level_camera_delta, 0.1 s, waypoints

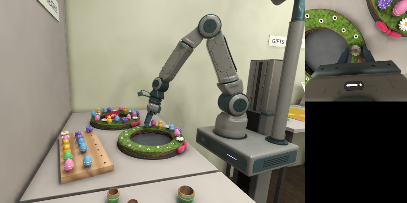R -25 302 911, -31 95 -2, -8 0 100, 44. Base. Camera 358, 1 19 98, 100 -3 0

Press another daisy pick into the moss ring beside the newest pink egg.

R501501499501501500500 B500500500
